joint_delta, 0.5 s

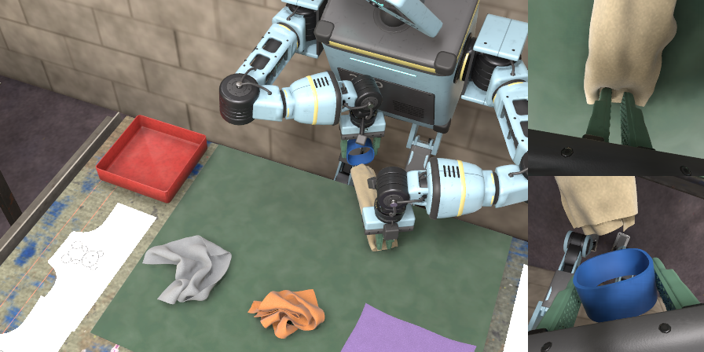R joints 114 10 -97 136 83 -87 96, 235 -15 872, -1 0 -100, 51 -86 -1, 73. L joints 114 35 -92 103 86 -87 -81, 491 144 871, -2 1 -100, -50 86 2, 12. Torso joints 393. Base. Camera 1405 322 2158, -58 -31 -75, -44 90 -3

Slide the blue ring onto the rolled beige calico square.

R495488498496492501516495 B500500500
